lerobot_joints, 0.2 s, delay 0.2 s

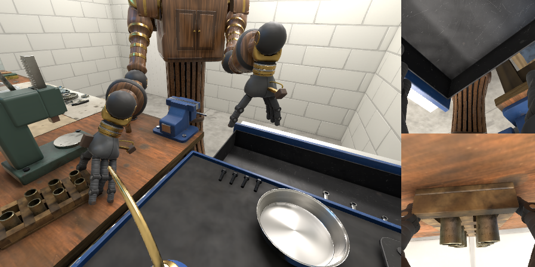R joints 30 10 70 -20 -78 -35, 690 -440 919, 32 -50 -81, 84 54 0, 93, tips 0 -59 145, 23 90 139, 0 52 147, -23 90 139. L joints 48 -19 65 -14 -114 99, 663 63 1042, 0 0 -100, 0 -100 0, 126, tips 0 76 145, 23 -74 147, 0 -74 147, -23 -74 147. Torso joints 856. Camera 1118 -248 1299, -82 25 -51, 27 96 3
{"right_j1.pos": 30.1, "right_j2.pos": 10.0, "right_j3.pos": 69.6, "right_j4.pos": -20.3, "right_j5.pos": -78.2, "right_j6.pos": -35.5, "right_grip.pos": 74, "right_thumb_x.pos": 0.0, "right_thumb_y.pos": -58.9, "right_thumb_z.pos": 145.5, "right_index_x.pos": 23.0, "right_index_y.pos": 90.1, "right_index_z.pos": 139.0, "right_middle_x.pos": 0.0, "right_middle_y.pos": 51.8, "right_middle_z.pos": 147.0, "right_ring_x.pos": -23.0, "right_ring_y.pos": 90.1, "right_ring_z.pos": 139.1, "left_j1.pos": 48.1, "left_j2.pos": -19.0, "left_j3.pos": 64.8, "left_j4.pos": -13.7, "left_j5.pos": -113.9, "left_j6.pos": 98.7, "left_grip.pos": 100, "left_thumb_x.pos": 0.0, "left_thumb_y.pos": 75.8, "left_thumb_z.pos": 144.9, "left_index_x.pos": 23.0, "left_index_y.pos": -74.1, "left_index_z.pos": 146.5, "left_middle_x.pos": 0.0, "left_middle_y.pos": -74.1, "left_middle_z.pos": 146.5, "left_ring_x.pos": -23.0, "left_ring_y.pos": -74.1, "left_ring_z.pos": 146.5, "t1.pos": 856.0}

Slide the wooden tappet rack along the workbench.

{"right_j1.pos": 18.4, "right_j2.pos": 8.4, "right_j3.pos": 87.9, "right_j4.pos": -16.8, "right_j5.pos": -80.3, "right_j6.pos": -45.9, "right_grip.pos": 62, "right_thumb_x.pos": 0.0, "right_thumb_y.pos": -27.0, "right_thumb_z.pos": 144.6, "right_index_x.pos": 23.0, "right_index_y.pos": 83.5, "right_index_z.pos": 143.1, "right_middle_x.pos": 0.0, "right_middle_y.pos": 2.6, "right_middle_z.pos": 136.1, "right_ring_x.pos": -23.0, "right_ring_y.pos": 83.4, "right_ring_z.pos": 142.7, "left_j1.pos": 48.0, "left_j2.pos": -18.9, "left_j3.pos": 64.9, "left_j4.pos": -13.7, "left_j5.pos": -113.9, "left_j6.pos": 98.7, "left_grip.pos": 100, "left_thumb_x.pos": 0.0, "left_thumb_y.pos": 75.8, "left_thumb_z.pos": 144.9, "left_index_x.pos": 23.0, "left_index_y.pos": -74.1, "left_index_z.pos": 146.5, "left_middle_x.pos": 0.0, "left_middle_y.pos": -74.1, "left_middle_z.pos": 146.5, "left_ring_x.pos": -23.0, "left_ring_y.pos": -74.1, "left_ring_z.pos": 146.5, "t1.pos": 856.0}
